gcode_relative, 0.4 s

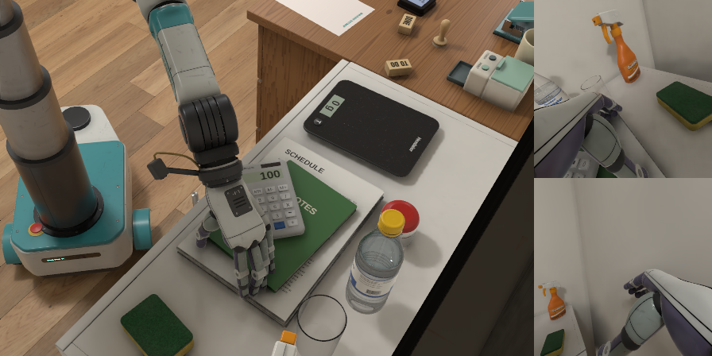R 555 -18 284, 38 66 -65, 92 -20 34, 93, tips 15 -10 122, 21 103 119, 4 105 123, -13 105 119, -28 101 98. L 599 404 44, 17 -20 -96, -85 -52 -4, 93, tips 15 10 122, 21 -103 119, 4 -105 123, -13 -105 119, -28 -102 98. Camera 1038 378 821, -61 12 -79, 15 99 3

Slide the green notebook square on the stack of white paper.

T1 G91 G1 X-0.3 Y-0.1 Z0.0
T2 G91 G1 X-2.1 Y15.5 Z0.3
